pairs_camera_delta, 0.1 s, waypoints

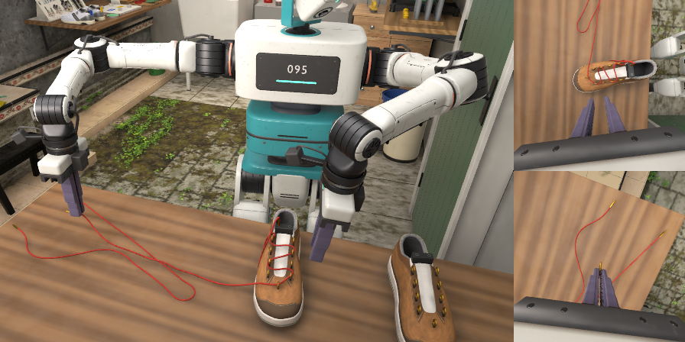R -433 93 970, -5 85 52, 10 -52 85, 5. L 116 148 773, -13 78 62, 13 -60 79, 24. Base. Camera 695, 1 -84 -54

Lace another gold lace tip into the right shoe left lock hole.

R: position x=+45 y=-20 z=-41 rotation rx=-0.7 ry=-17.9 rz=-9.2 grip=+2 | L: position x=-35 y=+7 z=+14 rotation rx=+3.0 ry=+0.6 rz=-0.8 | base forward=+0 left=+0 turn_left=-0.1
